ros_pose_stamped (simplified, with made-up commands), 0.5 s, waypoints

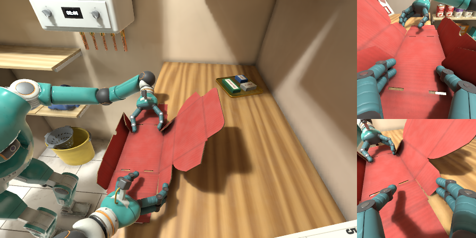R 749 -82 36, 30 84 -46, 94 -34 1, 82, tips 0 -51 145, 12 48 146, -12 50 147. L 675 150 19, 20 -88 -43, -98 -18 -9, 83, tips 0 50 145, 12 -50 146, -12 -50 146. Base. Camera 861 -305 492, -10 74 -66, 99 14 1
right_pose: {position: {x: 0.7489, y: -0.0817, z: 0.0361}, orientation: {x: -0.697, y: -0.493, z: -0.427, w: 0.297}}
right_gripper: {position: 0.0823}
right_thumb: {thumb_x: 0.0000, thumb_y: -0.0507, thumb_z: 0.1454}
right_index: {index_x: 0.0115, index_y: 0.0478, index_z: 0.1464}
right_middle: {middle_x: -0.0115, middle_y: 0.0496, middle_z: 0.1467}
left_pose: {position: {x: 0.6751, y: 0.1501, z: 0.0194}, orientation: {x: 0.631, y: -0.561, z: 0.435, w: 0.312}}
left_gripper: {position: 0.0830}
left_thumb: {thumb_x: 0.0000, thumb_y: 0.0499, thumb_z: 0.1454}
left_index: {index_x: 0.0115, index_y: -0.0499, index_z: 0.1463}
left_middle: {middle_x: -0.0115, middle_y: -0.0505, middle_z: 0.1465}
base: {forward: 0.0000, left: 0.0000, turn_left: 0.000}

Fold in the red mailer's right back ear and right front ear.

right_pose: {position: {x: 0.6948, y: -0.0289, z: 0.0289}, orientation: {x: -0.653, y: -0.553, z: -0.397, w: 0.331}}
right_gripper: {position: 0.0825}
right_thumb: {thumb_x: 0.0000, thumb_y: -0.0514, thumb_z: 0.1454}
right_index: {index_x: 0.0115, index_y: 0.0501, index_z: 0.1464}
right_middle: {middle_x: -0.0115, middle_y: 0.0440, middle_z: 0.1469}
left_pose: {position: {x: 0.6768, y: 0.1512, z: -0.0046}, orientation: {x: 0.638, y: -0.569, z: 0.421, w: 0.305}}
left_gripper: {position: 0.0974}
left_thumb: {thumb_x: 0.0000, thumb_y: 0.0602, thumb_z: 0.1444}
left_index: {index_x: 0.0115, index_y: -0.0491, index_z: 0.1461}
left_middle: {middle_x: -0.0115, middle_y: -0.0577, middle_z: 0.1465}
base: {forward: 0.0001, left: 0.0000, turn_left: -0.001}
